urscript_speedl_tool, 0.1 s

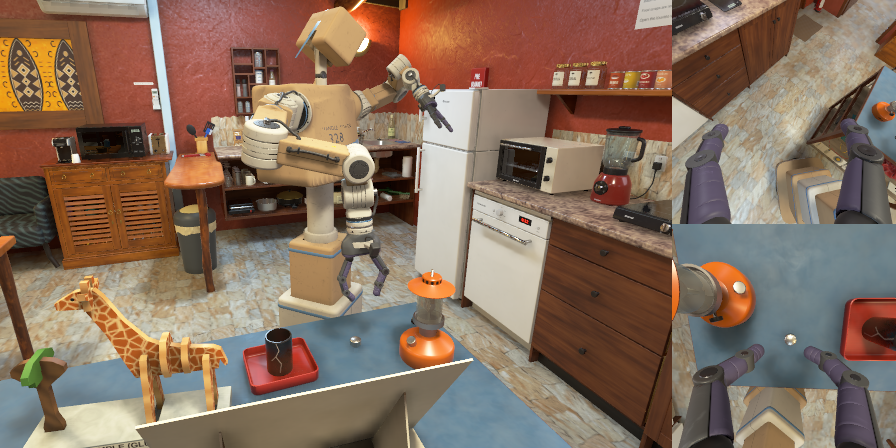R 64 457 856, 7 99 -12, -95 3 -31, 46, tips 0 -31 146, 0 31 147. L 409 142 1565, 50 73 -46, -51 -18 -84, 126, tips 0 75 146, 0 -74 147. Base. Camera 614, 0 32 95, 100 0 0

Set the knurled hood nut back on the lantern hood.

speedl(in_tool([-0.061, 0.037, 0.189, -0.08, -0.29, 0.21]), a=5) # right
rq_move(163) # right
set_thumb([0.000, 0.000, 0.000]) # right
set_index([0.000, 0.000, 0.000]) # right
speedl(in_tool([0.000, 0.000, 0.000, 0.00, 0.00, 0.00]), a=5) # left
rq_move(0) # left
set_thumb([0.000, 0.000, 0.000]) # left
set_index([0.000, 0.000, 0.000]) # left
set_base([0.000, 0.000, 0.00])
